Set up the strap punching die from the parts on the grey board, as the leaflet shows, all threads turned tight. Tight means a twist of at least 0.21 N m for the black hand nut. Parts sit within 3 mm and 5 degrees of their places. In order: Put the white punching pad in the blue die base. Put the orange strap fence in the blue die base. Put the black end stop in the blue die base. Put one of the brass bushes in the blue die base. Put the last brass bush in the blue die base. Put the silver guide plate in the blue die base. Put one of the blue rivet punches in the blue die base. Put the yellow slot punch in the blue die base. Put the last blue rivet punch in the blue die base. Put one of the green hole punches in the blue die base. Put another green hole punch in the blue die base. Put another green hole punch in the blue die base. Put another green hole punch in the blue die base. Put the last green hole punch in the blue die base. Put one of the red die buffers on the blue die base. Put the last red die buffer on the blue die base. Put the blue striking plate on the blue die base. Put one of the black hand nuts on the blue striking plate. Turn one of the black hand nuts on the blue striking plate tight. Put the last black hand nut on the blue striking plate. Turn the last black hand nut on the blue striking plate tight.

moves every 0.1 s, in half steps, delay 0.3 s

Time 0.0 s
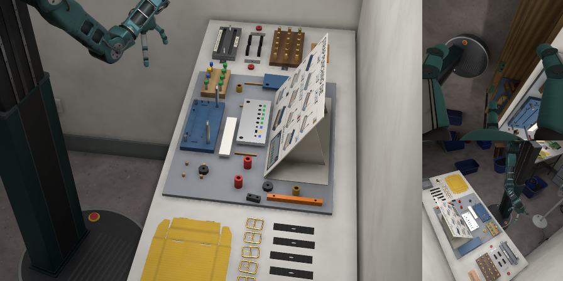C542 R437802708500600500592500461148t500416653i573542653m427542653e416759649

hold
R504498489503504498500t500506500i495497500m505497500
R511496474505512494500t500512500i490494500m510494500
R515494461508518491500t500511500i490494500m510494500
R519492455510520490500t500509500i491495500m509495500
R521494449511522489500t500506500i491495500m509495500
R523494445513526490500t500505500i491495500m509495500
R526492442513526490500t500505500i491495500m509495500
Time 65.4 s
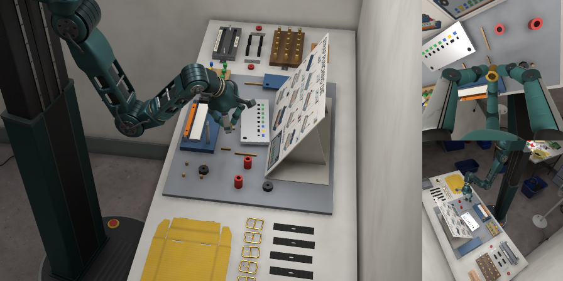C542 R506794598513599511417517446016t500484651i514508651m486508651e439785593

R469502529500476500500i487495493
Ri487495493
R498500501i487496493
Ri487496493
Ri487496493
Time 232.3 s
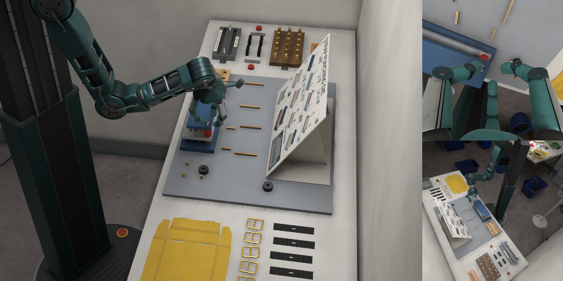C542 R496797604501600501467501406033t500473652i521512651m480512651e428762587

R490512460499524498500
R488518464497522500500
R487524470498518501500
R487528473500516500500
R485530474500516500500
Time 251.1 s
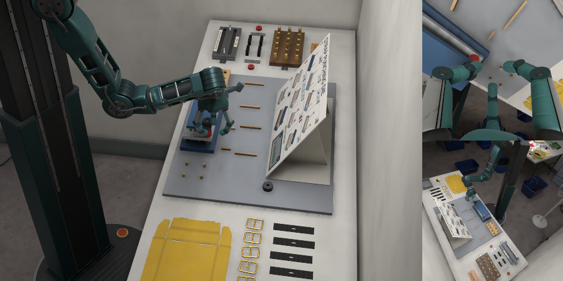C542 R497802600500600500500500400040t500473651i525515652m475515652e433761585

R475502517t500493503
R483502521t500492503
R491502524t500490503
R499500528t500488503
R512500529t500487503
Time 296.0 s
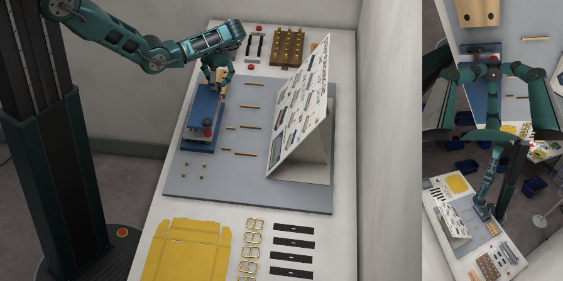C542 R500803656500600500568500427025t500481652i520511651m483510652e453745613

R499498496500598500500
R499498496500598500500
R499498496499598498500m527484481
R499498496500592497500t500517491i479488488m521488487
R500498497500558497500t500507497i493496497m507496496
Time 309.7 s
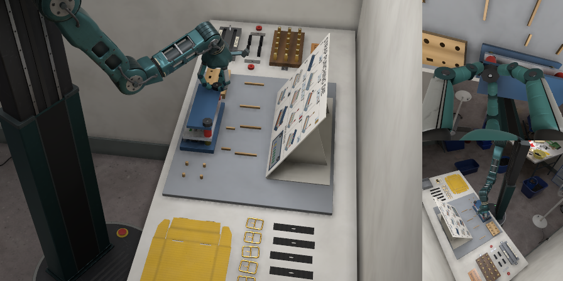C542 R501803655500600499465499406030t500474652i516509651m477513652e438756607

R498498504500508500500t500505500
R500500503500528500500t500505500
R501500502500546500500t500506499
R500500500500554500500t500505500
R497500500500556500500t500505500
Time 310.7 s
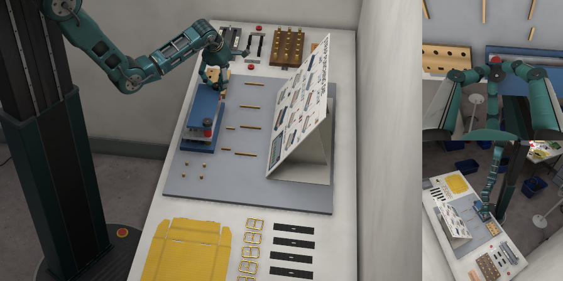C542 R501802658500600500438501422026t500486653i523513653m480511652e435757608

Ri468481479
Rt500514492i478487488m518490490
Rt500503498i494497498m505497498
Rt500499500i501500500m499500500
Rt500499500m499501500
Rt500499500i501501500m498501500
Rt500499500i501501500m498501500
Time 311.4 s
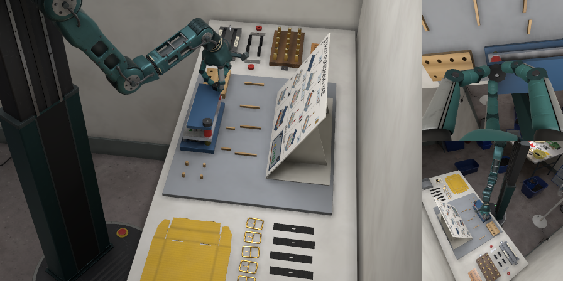C542 R501802658501600500429501429023t500486651i522513653m482510651e434757608

Rt500492499i504502499m495503500
Rt500489499m496502500
Rt500491500i501501499m498501500
Rt500496501i498499500m500500501
Rt500500501i497498500m500500501
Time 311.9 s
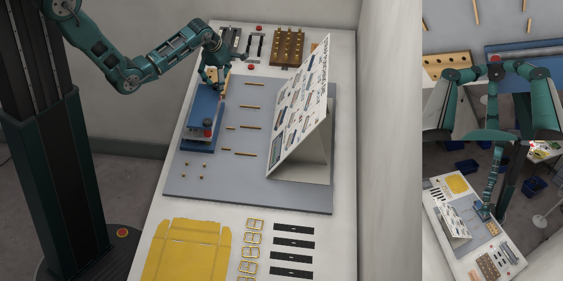C542 R501802657500600500429500430034t500480652i526515653m479512652e434757608

Ri496498501
Ri497498500
hold
R500498500500490500500
R500500500500458500500
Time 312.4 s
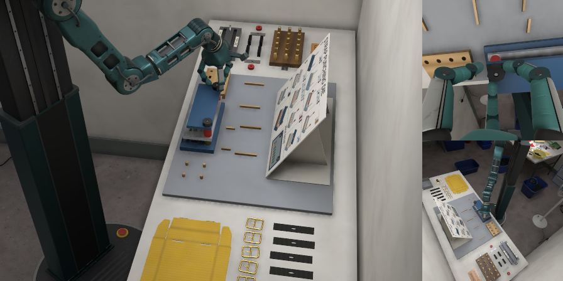C542 R501802657500600500429500430037t500474652i524514653m477513652e434757608

R500500500499430498500
R500500500500420500500
R499500498500428500500t500504500m503498500
R500500493500458500500t500505500i499500500m504497500
R496502488t500505500
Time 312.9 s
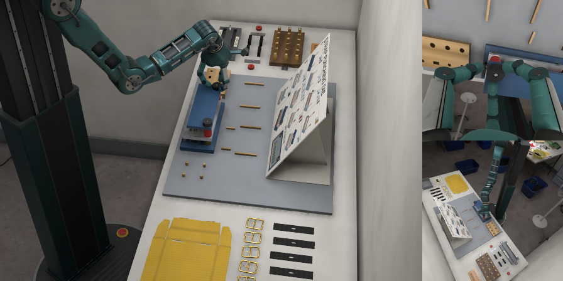C542 R500802657501600500459500409037t500474652i524514653m477513652e436756607

Rt500505500m505497500
R498500497498508501500t500500501m505497500
R499500498498528501500t500500499m505497500
R500500497500546500500t500508497i492495497m508496496
R502500499500554500500t500518492i481489491m517490489
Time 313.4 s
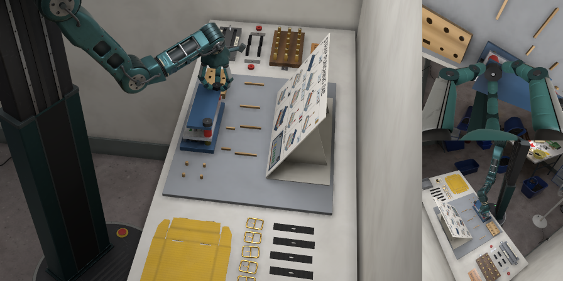C542 R500802656501600500483500401030t500478653i523513653m482511653e439755607

R502500499500556500500t500517493i483490492m515491490
R502500499502556499500i488493494
R504500499499550498500t500518492i484491492m517490490
R502500496499528498500t500519491i480488489m519488488
Rt500520490i476485486m522487486
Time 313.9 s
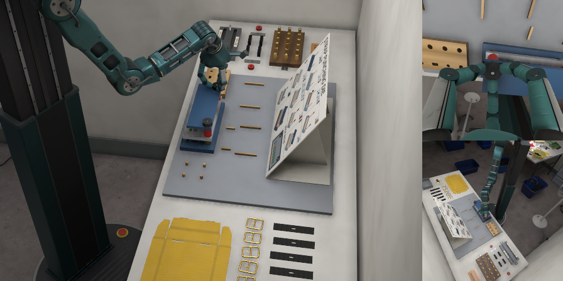C542 R499802656500600500443500418024t500479653i519511651m485509652e435757607

Rt500522488i472483483m524485483
Rt500523487i471482481m526485482
R500498497500500500500
hold
Ri472483481
Ri471482481
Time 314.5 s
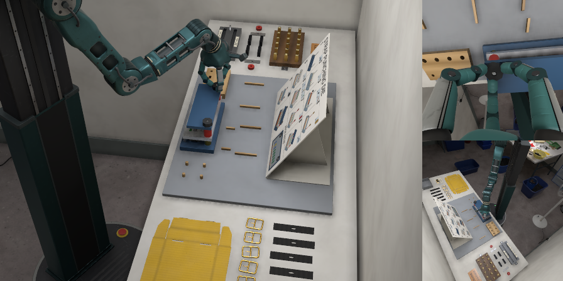C542 R500803657501600500430501429023t500481652i521512652m485508651e433758607

R499500498500500500500
Ri472483481
Ri472482482
hold
R500500500500500500500
Ri472482482m525486483
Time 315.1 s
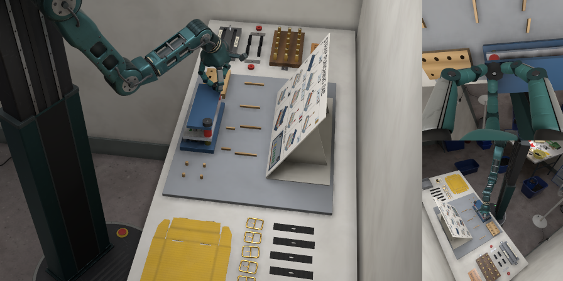C542 R500803657500600500431501428023t500482652i521512652m486508651e433758607

Ri471482482
Ri471482482
Rt500521488i473483482m524487484
Rt500511495i486491493m512493493
Rt500499500i499500500m501500500
Ri501500500m499500500
Rt500498500i501500500m499501500
Rt500498500i501501500m498501500
Rt500497500i502501500m498501500
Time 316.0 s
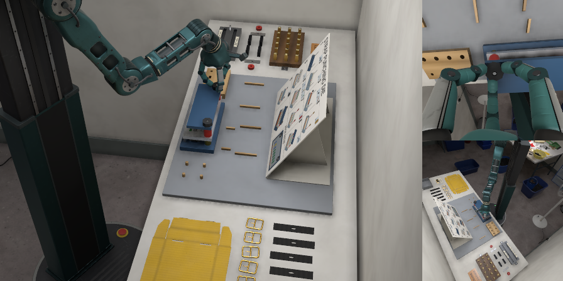C542 R500802657500600500431501428026t500480652i523513652m484509652e434758607

Rm498501500
Rm498501500
Rt500498500m496502500
Rt500498500i499499500m496502501
R500498497498484501500t500498500i498499500
R500498493498452501500m498501501
R501500492500428500500t500499500
R502500496500420500500m501500500
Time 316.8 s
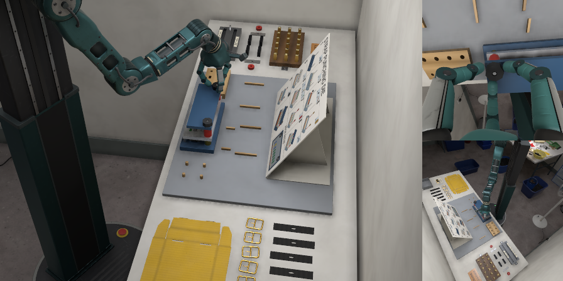C542 R500803657500600500432500427035t500475652i524514652m479512652e434758607

R503498498500440500500t500504500i496498500m504497500
R505500496500474500500
R505500496t500505500i496498500m504497500
Rt500499500i496498500m505497500
R500500497498516501500m501500500
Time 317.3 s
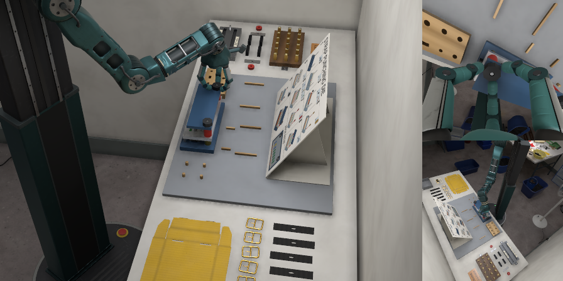C542 R500802655500600500482500402032t500475652i522513652m480512653e439755607

R500500497498538501500i496498500
R500500500500550500500t500509497i494496497m509495496
R500500500502554499500t500519493i483490490m520488489
R500500500502556499500t500526487i474485481m530483479
R501500502499556498500t500527487i474485482m530483479
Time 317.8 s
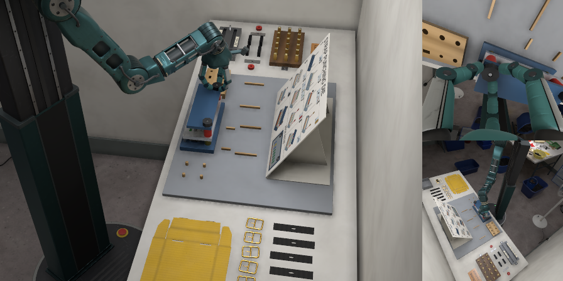C542 R500802655499600499464499407028t500474653i517510652m481511653e439756607

R504498502499542498500t500527486i475485483m528483480
Ri475485483
Ri473484481
hold
R500500497500500500500
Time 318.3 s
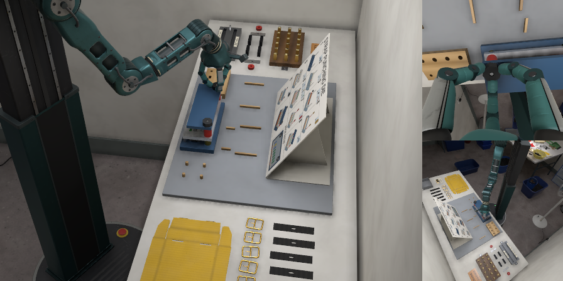C542 R500803656499600500429499429024t500477652i517510652m484509652e434757607

hold
hold
hold
hold
R500500500500500500500
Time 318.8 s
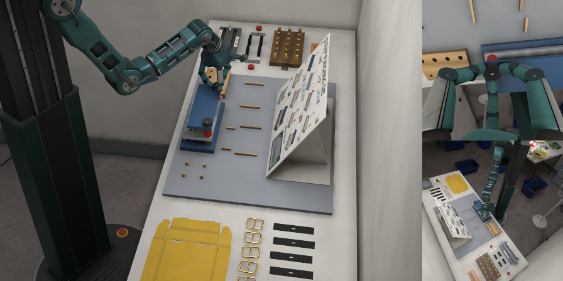C542 R500803656499600499430499429024t500478652i518510651m484509652e434757607

hold
Rt500524487i472483481m528485481
Ri472483481m528485481
Rt500516493i481488489m519490489
Rt500504499i495497498m505497498
Rt500499500i501500500m499500500
Rt500499500m499501500
Rt500498500i501501500m499501500
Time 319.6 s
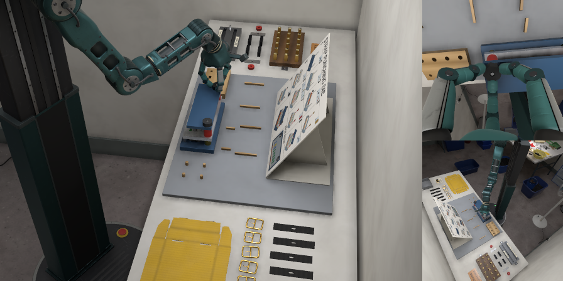C542 R500803656499600499430499428024t500478652i518511652m484509652e434757608

Rt500498500i501501500m498501500
Rt500498499
Rm499501499
Rt500500499m497502500
Rt500501500i501501500
R500500497500494500500t500500501m497502500
R504500495500464500500m498501500
R505500494500434500500i501501500
R505498496500420500500
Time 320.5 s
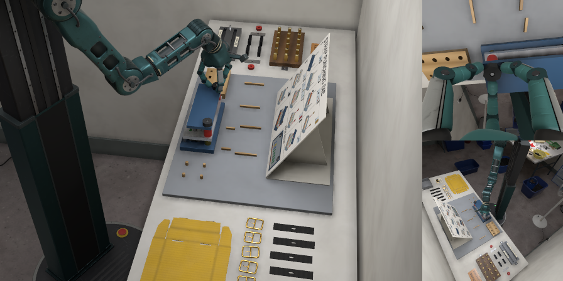C542 R500803656499600499430499429033t500474652i521512652m479512652e434757607

R503498500502428499500t500505499i497498500m503498500
R503500500502458499500
R503500500t500505500i496498500m504498500
Rt500499500i496498500m504498500
R500500497502508499500i496498500m499500500
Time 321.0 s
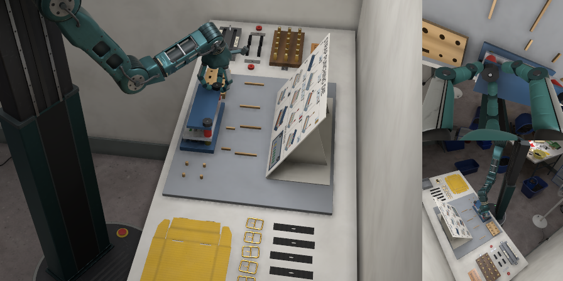C542 R501802655500600499476499403035t500474653i522513652m478513652e439755607

R500500497502528499500
R502500499500548500500i496498500
R501500502500554500500i496498500
R500500503500554500500i496498500
R498500501500556500500t500503499i497498499m504498499
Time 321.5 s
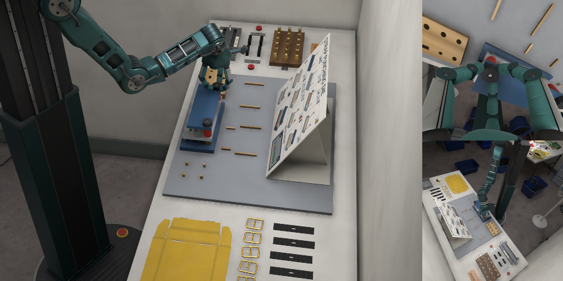C542 R501802655501600500473500404029t500475653i517510652m479512653e439756606

R498498501502548499500t500512495i486492491m516491492
R500498503502526499500t500521491i476486483m527485485
R501500504500508500500t500523488i472484478m531482479
Ri473484480m531482480
Rt500521489
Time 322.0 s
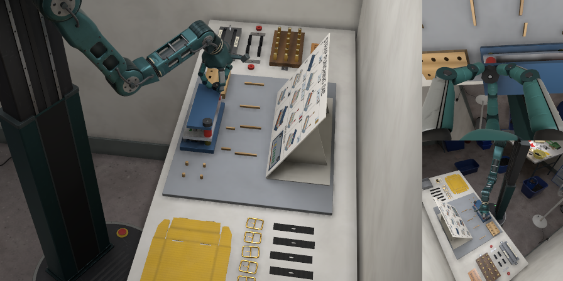C542 R501803655500600500430500428026t500477652i514508652m478512653e434758607

Rt500514494i482490489m521488489
Rt500503499i495497498m505497498
Rt500499500i501500500m499500500
Rt500499500i501501500m499501500
Rt500498500i501501500m499501500
Rt500498500i501500499m499501500
hold
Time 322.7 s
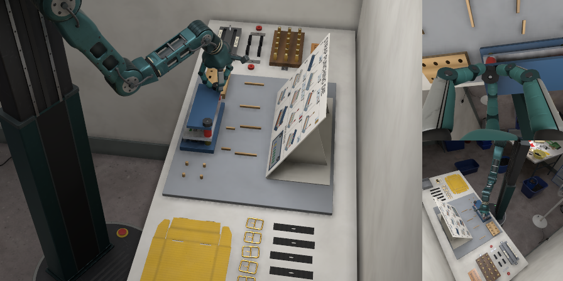C542 R501803655500600500428500431026t500478652i514508652m478513652e434758607

Rt500500499
R500500500500490500500t500501500m501499500
R499500498500458500500i499499499
R500500497500428500500t500501500
R502500499500416500500
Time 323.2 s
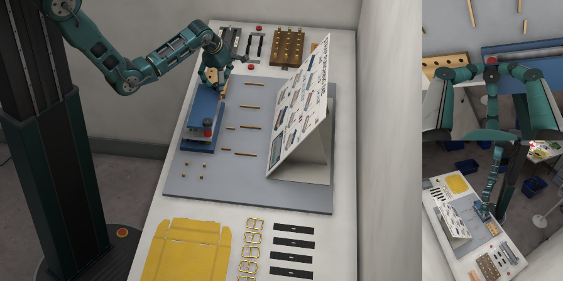C542 R501803655500600500428500430031t500476651i517510652m476514653e434757607

R501498502500426500500t500498501i502501501m503498500
R498498507500458500500m505497500
R494498509500486500500
Rt500501500i499499500m502499499
R498500504500508500500t500512496i486492493m513492493
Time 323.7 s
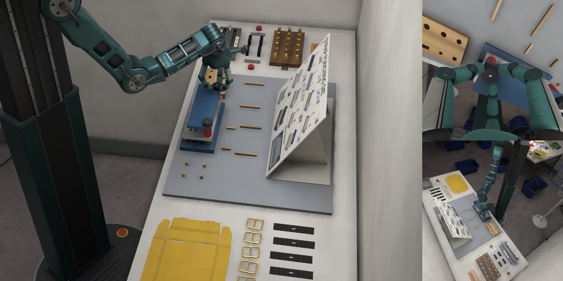C542 R501802655500600500481500402030t500475652i517510652m479512653e439755607

R500500503500528500500t500520491i474485484m524486485
R500500503500548500500t500522488i469482478m529483480
R498498501500556500500t500518490i470483479
R497498502502558499500i471483480
R499498506502558499500t500520490i472484481
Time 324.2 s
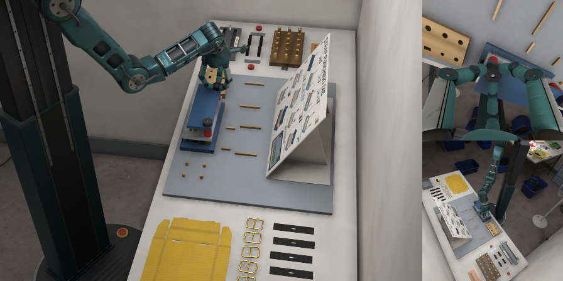C542 R501803656500600500471500404024t500481650i518510652m481511652e439755607

R503498508502552499500i473485482m526485482
R505498506502532499500t500522489i472484481m525485483
hold
Rt500518491i469482480
hold
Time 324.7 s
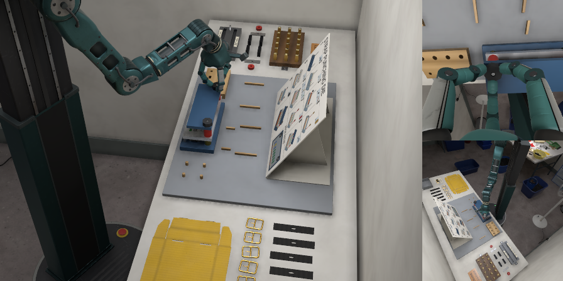C542 R500802656500600500431500428023t500480650i519511652m484509651e434757607

Rt500512494i479488488m517490490
Rt500503499i495497498m504498498
Rt500499500i501500500m499500500
Rt500499500m499501500
Rt500498500i501500500m499501500
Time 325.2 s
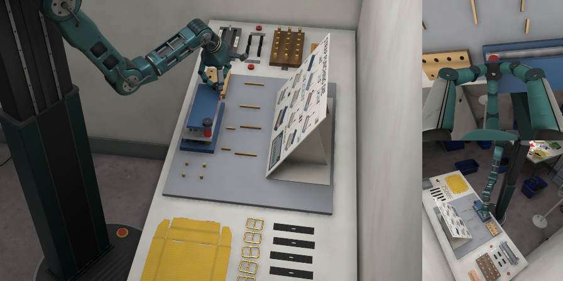C542 R500802656500600500430500429024t500480651i520511652m484509651e434757608

hold
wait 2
R500502500500490500500t500501499m501499499
R499502498498460501500
R500500497498432501500
R502500499500422500500
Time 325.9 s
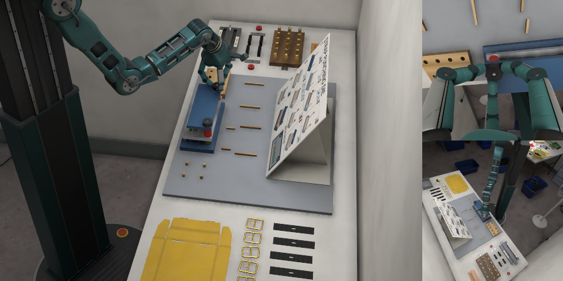C542 R500802656501600500429501430030t500478651i522512653m481511651e434757607

R503500500502430499500t500499502i496498499m497502501
R502500499500460500500t500500502i499499499
R502500496
Rt500503501
R500500500501506502500t500501500i499499500m501500500
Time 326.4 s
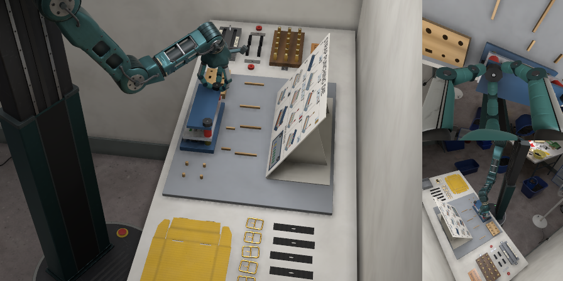C542 R500802656501600500477500403030t500478650i522512653m480511651e439755607

R500500500501528502500t500510496i487493494m512493495
R500500497500548500500t500518491i477486487m523487488
R499500498500554500500t500515492i480489489m520489490
R498500501500556500500t500516491i479488488m521488488
R500500503500556497500t500520489i478487486m523487486
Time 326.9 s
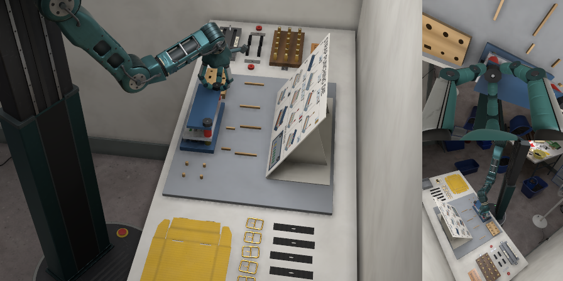C542 R501803656500600500473500404027t500480652i519511652m480512651e439755607

R501498502500550497500t500523487i475485483m524486484
R502498499500528500500t500521488i473484482m524486484
R500498497500510500500t500520489i472483481m523486485
Ri472483482
hold
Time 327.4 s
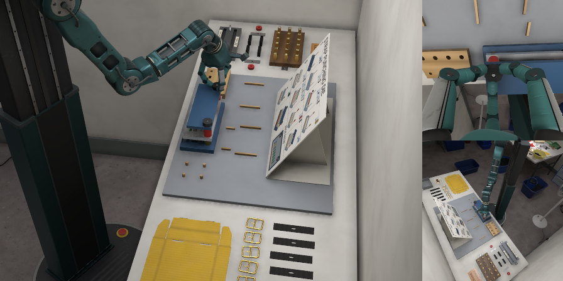C542 R500803656501600500431501428024t500481651i519511651m483510650e434757607

Rt500513494i481488490m516491492
Rt500503498i495497498m504498498
Rt500499500i501500500m499500500
Rt500499500m499500500
R500500497t500499500i501501500m499500500
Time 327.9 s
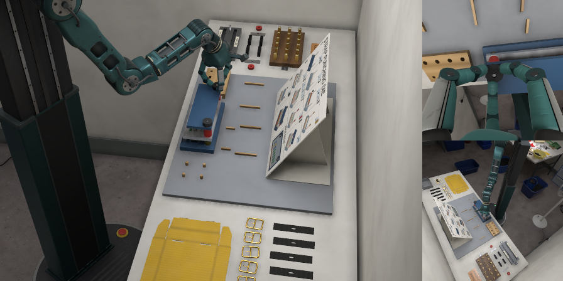C542 R501803656501600500429500430024t500481651i519511652m482510650e434757607

Rm500500499
R499500498500490500500
R499500498498460501500t500501499
R500502497498430501500
R502500499500418500500
